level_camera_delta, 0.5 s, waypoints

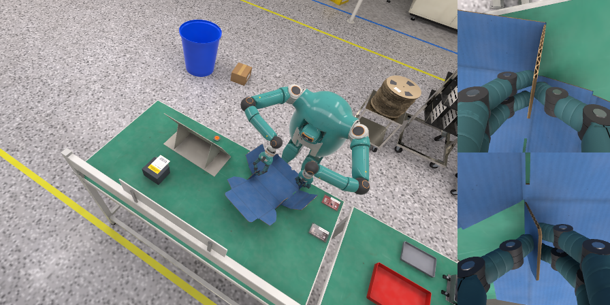R 319 1395 866, -34 88 -34, 71 0 -70, 0, tips 0 -7 144, 12 8 146, -12 6 146. L 592 1392 795, 12 99 12, 71 0 -71, 0, tips 0 7 144, 12 -6 146, -12 -8 146. Base. Camera 1464, 8 81 58, 99 -10 0

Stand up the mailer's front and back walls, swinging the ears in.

R513511520499507502500t500517491i500483492m500483491 L477516474498507501500t500482492i500516492m500517492
